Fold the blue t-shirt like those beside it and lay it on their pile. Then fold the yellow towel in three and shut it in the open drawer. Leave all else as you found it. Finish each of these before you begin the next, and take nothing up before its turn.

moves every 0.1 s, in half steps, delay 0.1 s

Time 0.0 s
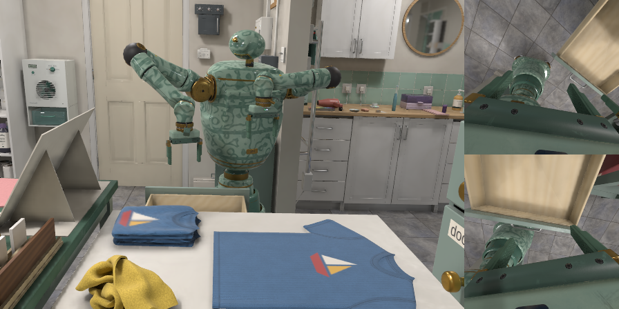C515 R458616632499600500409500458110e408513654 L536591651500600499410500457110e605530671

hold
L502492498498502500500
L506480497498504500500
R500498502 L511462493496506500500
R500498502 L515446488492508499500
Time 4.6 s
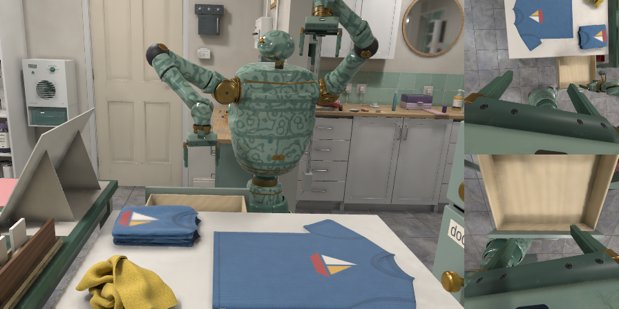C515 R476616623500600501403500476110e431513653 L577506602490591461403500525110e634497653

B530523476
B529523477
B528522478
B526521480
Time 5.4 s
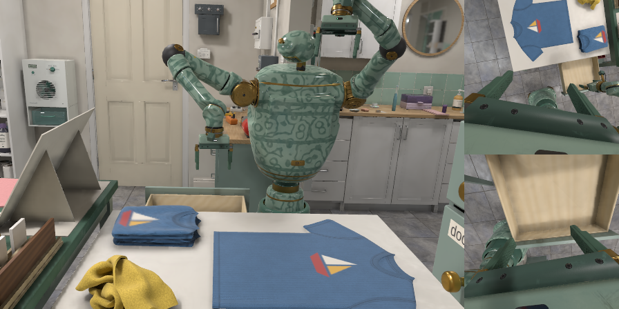C515 R488616613500600501401500489110e448513649 L585506580485591462407500537110e649497622

B514511489
B511509491
B508507493
B505504496
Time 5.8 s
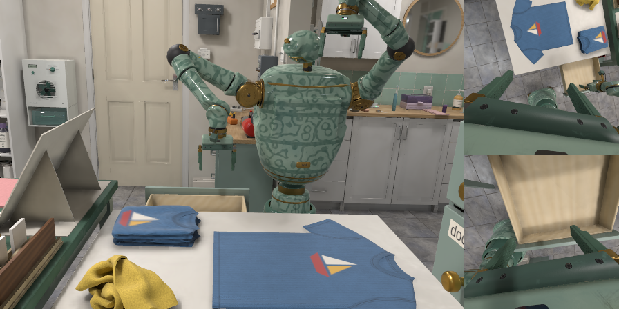C515 R491616611500600501400500491110e451513649 L587506575484591463408500540110e651497616

hold
B502500499
B505500497
B509500496
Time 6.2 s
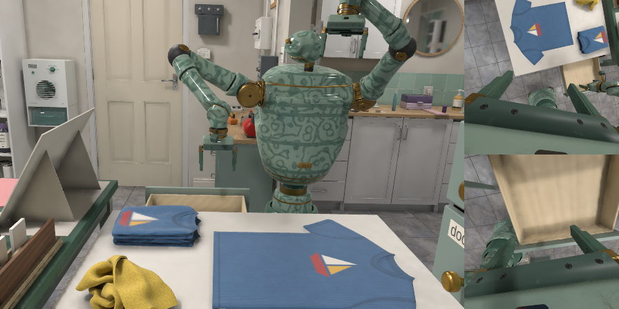C515 R491616611500600501400500492110e452513648 L587506574484591463409500541110e652497614

B512500495
B515499493
B517499492
B520500491
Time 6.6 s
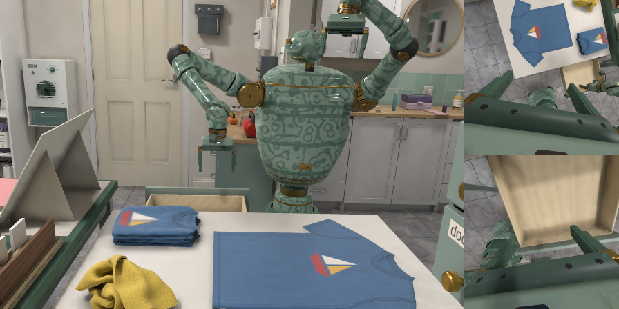C515 R490616607500600501400500494110e452513645 L586506569483591463409500542110e651497608

B523500489
B525499488
B527499487
B528499487
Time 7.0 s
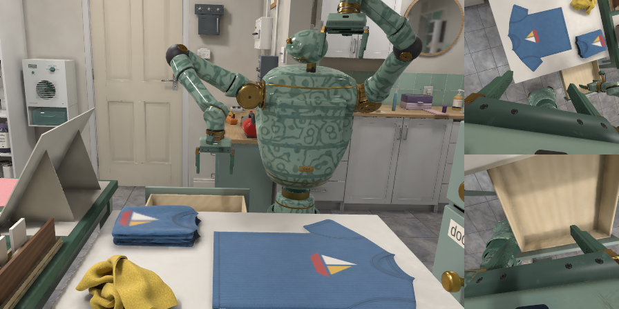C515 R489616601500600501400500497110e451513640 L583506559482591463411500545110e649497597

B530499487
B530500487
B530500486
B530499486
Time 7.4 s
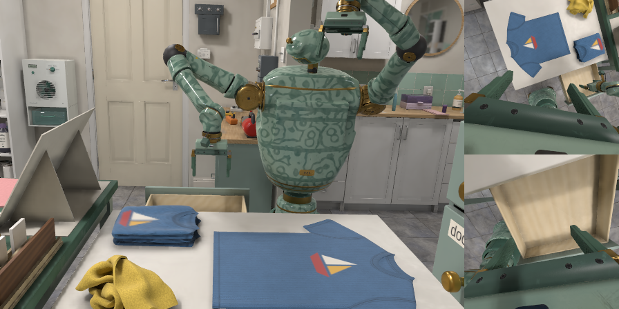C515 R486616592500600501400500501110e450513633 L578506547481591464412500548110e646497582

B529499487
B528499487
B526499488
B525500489
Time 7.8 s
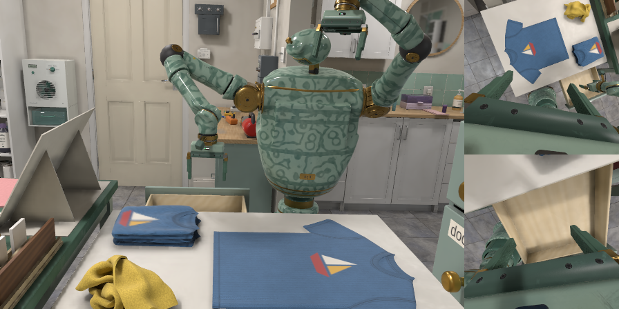C515 R482616583500600501400500505110e448513624 L572506533479591465415500552110e641497564

B522500490
B520500490
B517499492
B514499494
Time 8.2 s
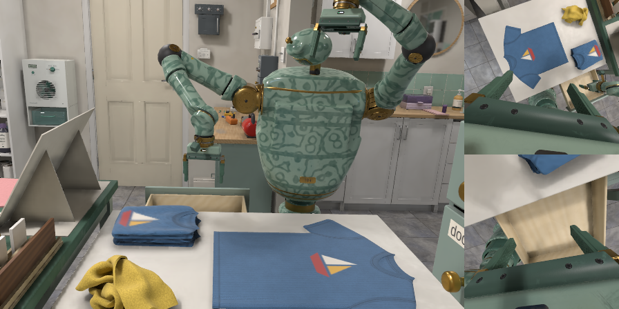C515 R480616577500600501400500508110e447513620 L569506525478591466416500554110e639497556

B510500495
B507500496
hold
hold
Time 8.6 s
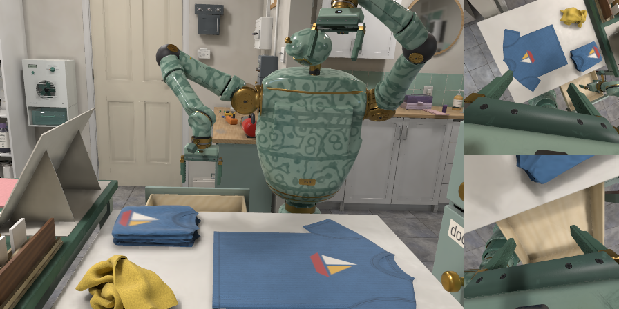C515 R479616574500600501400500509110e446513618 L567506521478591466417500556110e637497550

hold
hold
hold
hold
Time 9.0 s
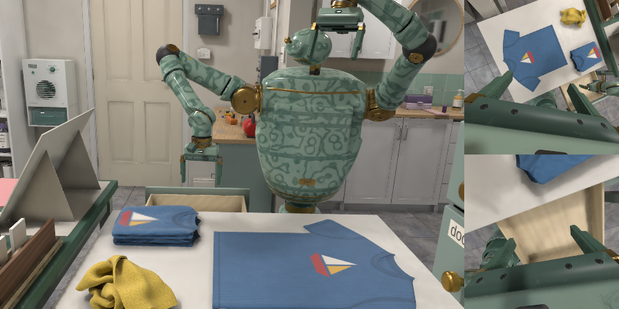C515 R478616574500600501400500509110e446513618 L567506521478591466417500556110e637497550

hold
R503498494500496500500 L504508500500502500500
R503496486500490500496 L508518499500506498496
R504494476500484500500 L513530495502508496500
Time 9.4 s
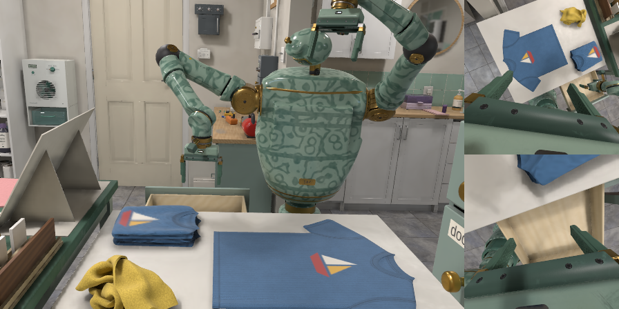C515 R479616573500600501400500507108e446514617 L567507521477591466417500556109e638498550

R507492471500480500496 L517538494503512494496
R510490463500476500500 L521548492503514494500
R509488457500472500496 L525554491505516494496
R509488455500470500500 L525558491505516492500
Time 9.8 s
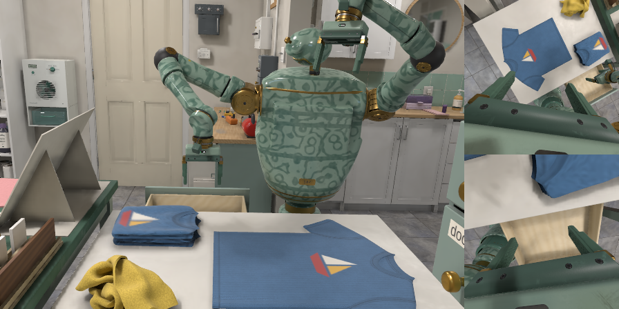C515 R480614566500600501400500491098e445516613 L570516519478593470423503564098e642503546

R509488455498468500496 L523556490505516492496
R509488457498470500500 L523556492505516494500e521548476
R509488457500470500496 L523556492505518494496e519552476
R511488455500470500500 L525558491505518492500
